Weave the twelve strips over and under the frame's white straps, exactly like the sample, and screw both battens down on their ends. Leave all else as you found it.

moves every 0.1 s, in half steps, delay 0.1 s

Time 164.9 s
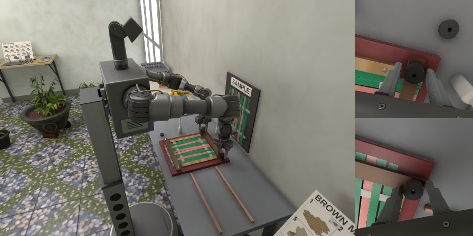C531 R566718494500600500581500441042e556607449 L544718564500600500590500543042e493627588

R500498500500376500500e500500498 L498500502500376500500e502498500
R500500500500376500500e500500498 L500498502500376500500e500498500
R500500500500378500500e500500500 L500498500500378500500e498502500
R500500500500376500500e500498502 L500500498500376500500e500502498
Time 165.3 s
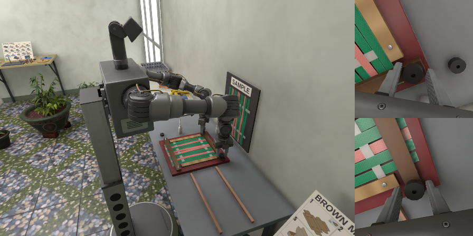C531 R566718494500600500597500525042e556607449 L544717565500600500525500597042e493627588

R500500500500374500500 L498500498500376500500
R500500500500376500500 L500500500500376500500
R500498500500384500500 L500500502500384500500e492518497
R500498500500426500500 L498500500500426500500
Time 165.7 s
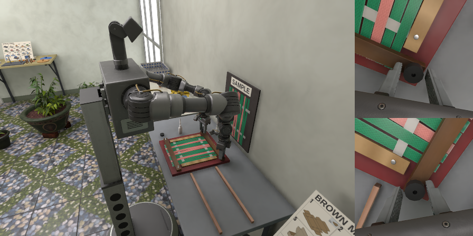C531 R566718494500600500542500591042e555604451 L544717565500600500441500581042e492629587

R500498500500470500500 L500500500500472500500
hold
L500500498500500500500
hold
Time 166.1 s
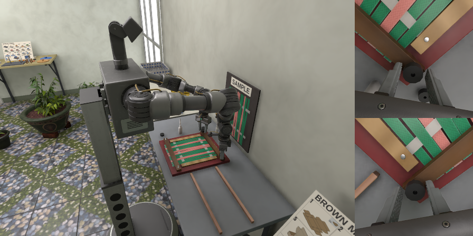C531 R566717494500600500520500598042e555602453 L544718565500600500425500566042e492630587

hold
hold
hold
R500500500500500500480 L500500500500500500480
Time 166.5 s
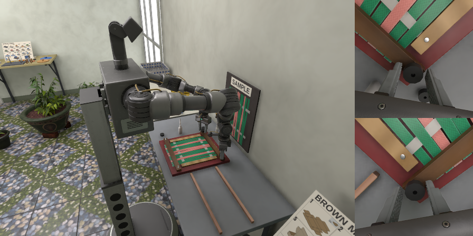C531 R566717494500600500520500598042e555602453 L544717565500600500425500566042e492630587

hold
hold
hold
R498500498500528500500 L498500502500526500500
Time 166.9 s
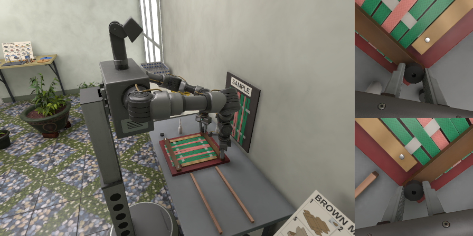C531 R566717494500600500520500598031e555602453 L544718564500600500424500566031e492630587

R498500498500574500500 L498500502500572500500
R498500498500610500500 L498500502500608500500
R498500498500624500500 L498500502500622500500
R498500498500626502500 L498500502500624500500e509470505
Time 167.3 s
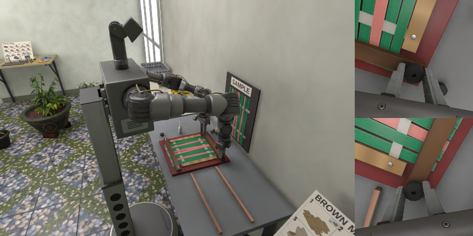C531 R566718494500600500568500573031e556605450 L544718564500600500468500595031e492628587

R498500498500626500500 L498500502500626500500
R498500498500626500500 L498500502500626500500
R498500498500626500500 L498500500500624500500
R498500498502624500500 L498500500500622500500
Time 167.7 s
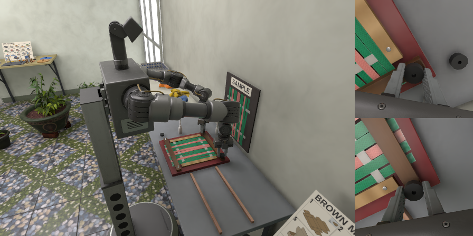C531 R566718494500600500600500493031e555612446 L544718564500600500553500585031e494623588

R498500498502624500500 L498500500500624500500
R498500498502624500500 L498500500500624500500e513466496
R498500498502624500500 L498500500500624500500
R498500498502624500500 L498500500500622500500
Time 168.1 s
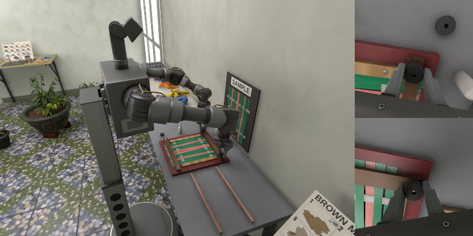C531 R566718494500600500558500419031e554618443 L544718564500600500599500513031e497617587

R498500498502626500500 L498500500500624500500
R498500498502626500500 L498500500500624500500
R498500498502624500500e497514492 L498500500500622500500
R499500496500624498500 L498500502500622500500e507480493
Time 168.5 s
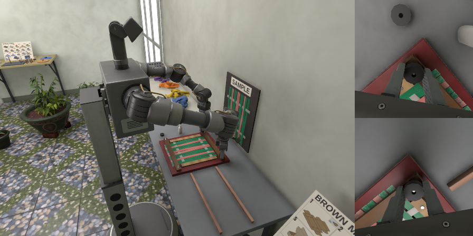C531 R566718494500600499473499404031e553625441 L544718564500600500574500432031e499611586

R499500496500624498500e501502494 L496500501500624500500e503492496
R499500496500626498500e503496496 L496500501500624500500e500498502
R499500496500624498500e501498496 L496500501500622500500e500502500
R499502496500624498500e501502496 L498500502500622500500e498502502
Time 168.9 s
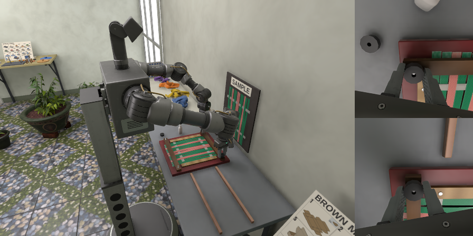C531 R566718494499600500408499460031e552625441 L544718564500600500495500400031e500609584

R499502496500624498500e501500496 L498500502500622500500e498502502
R499502496500624498500e501502496 L498500502500622500500e500502502
R499502496500624498500e501502496 L498500502500622500500e500500502
R499502496498624498500e501502496 L498500502500624500500e498500500
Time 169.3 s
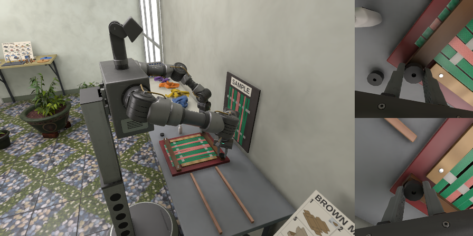C531 R566718494499600500411499545031e552625441 L544718564500600500421500439031e500609584

R499502496498624498500e500500498 L498500502500624500500e498498500
R499502496498600500511 L498500502500598500511
R499502496498552500500 L498500502500550500500
hold
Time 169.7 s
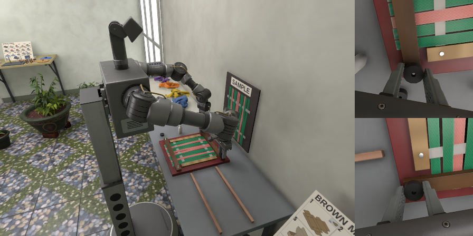C531 R566718494500600500468500595041e552626440 L544718565500600500401500511042e501608584

hold
R500498502500472500500 L500500498500474500500
R500498502500426500500 L500500500500426500500
R500500500500390500500e509472507 L500500500500390500500
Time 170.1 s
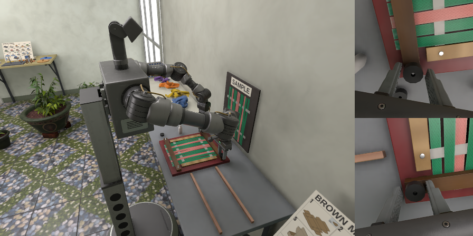C531 R566718494500600500456500590042e552626440 L544718564500600500400500499042e501608584

R498500500500378500500 L500500500500378498500
R500498500500376500500 L500500500500376498500
R498498500500376500500 L500500500500376500500
R500500500500376500500e506468513 L500500500500376500500
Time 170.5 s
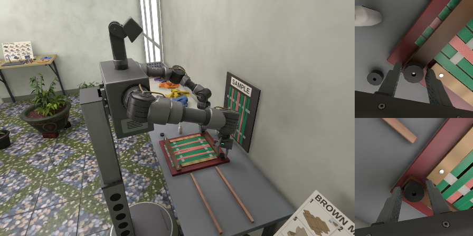C531 R566718494500600500403500525042e554620442 L544718564500600500436500423042e498614587

R500500500500376500500 L498500500500376500500
R500498500500376500500 L498500500500376500500
R500500500500376500500 L500500500500378500500
R500500500500376500500e503466521 L500500500500376500500
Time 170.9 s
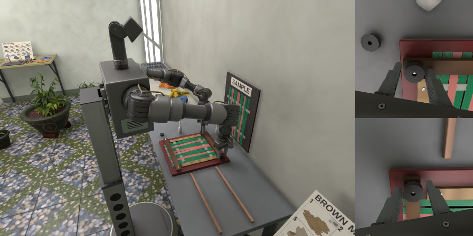C531 R566718494500600500419500441042e555614445 L544718565500600500519500402042e495621588

R500500500500376500500 L500500500500376500500
R500498500500376500500 L500500500500376500500
R500500500500376500500e501484510 L500500500500376500500e492518499
R500498500500376500500e500494502 L500500500500374500500e496510499
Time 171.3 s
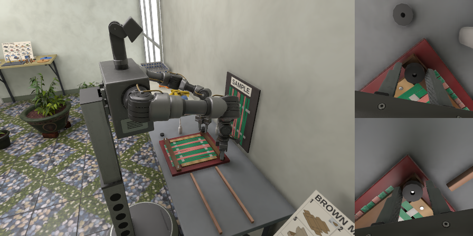C531 R566718494500600500495500400042e555608449 L544718564500600500588500452042e493626588

R498500500500376500500e501504496 L500500500500376500500e500500500
R500500500500376500500e501504496 L500498498500376500500e500498500
R500500498500376500500e500502498 L500498500500376500500e502500498
R500500500500374500500e500500500 L498500500500376500500e502500498
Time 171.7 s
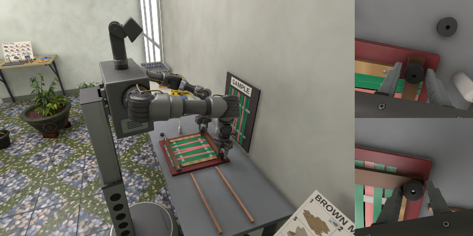C531 R566718494500600500574500433042e556607449 L544718564500600500592500538042e493627588

R500500500500376500500e500498500 L498500500500376500500e500498500
R500500500500376500500e500500500 L500500500500374500500e500500498
R500500500500376500500e500502498 L500500500500376500500e500502498
R500500500500376500500e500498502 L500500498500376500500e500500500
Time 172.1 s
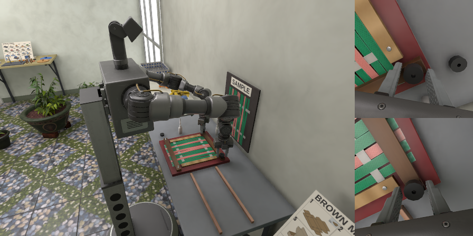C531 R566718494500600500599500514042e556607449 L544718565500600500529500596042e493627588

R500500500500376500500e500494502 L500498498500376500500
R500498500500376500500 L500498500500376500500
R498500500500374500500 L498500502500376500500
R498498502500402500500 L498502502500404500500
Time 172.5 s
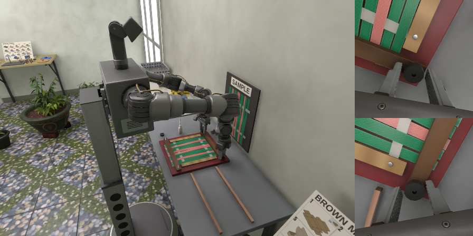C531 R566718494500600500552500586042e556606450 L544718564500600500444500583042e492629587

R500500500500448500500 L500500500500448500500
R500498500
hold
L500500500
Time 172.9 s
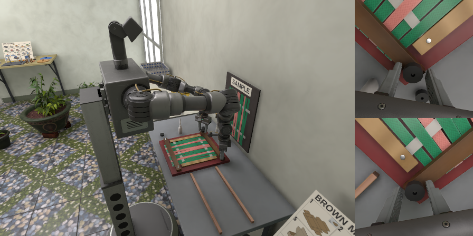C531 R566718494500600500520500598042e555603452 L544718565500600500420500560042e491632586

R500500500500502500480 L500500500500502498480
hold
L498500502500500500500
L498500502
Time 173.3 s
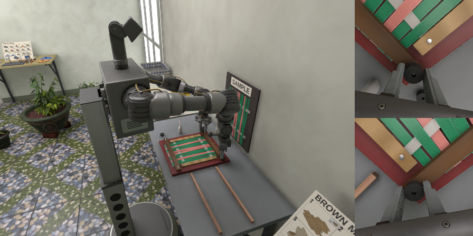C531 R566718494500600501520499598031e555603452 L544718564501600500420500560032e491632587

hold
hold
R499500496498526500500 L498500502500526502500e506488501
R499500496498574500500 L498500502500572502500
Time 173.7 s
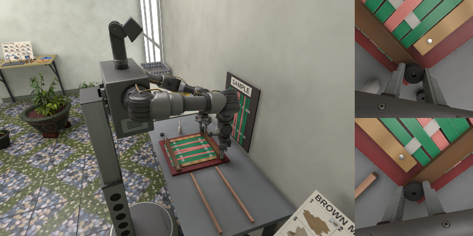C531 R566718494500600501522499598031e555603453 L544718564501600500421500561031e491632587

R499500496498610500500 L498500502500610502500
R499500496500624500500 L498500502500622500500
R498500498500626502500 L498500502500626500500
R498500498500628502500 L498500502502626500500e512472502
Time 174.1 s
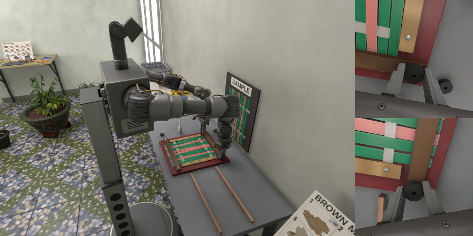C531 R566718494501600500583499556031e556608449 L544718564501600500484500599031e492628588

R499500496500628502500 L498500502502624500500
R499500496500628500500 L498500502502624500500
R499500496500626500500 L498500500502624500500
R499500496502626500500 L498500500502624500500e513468496
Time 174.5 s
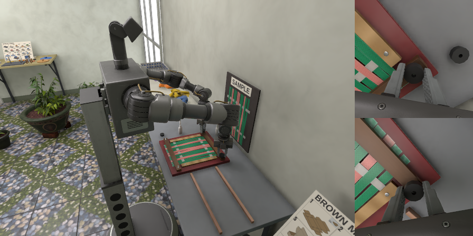C531 R566718494500600500596499471031e555614445 L544718564500600499566500575031e494623588

R499500496502626500500 L498500500502624500500
R499500496502628500500 L498500500502624500500
R499500496502628500500 L498500500502624498500
R498500498502626500500 L498500500500624498500e515468492
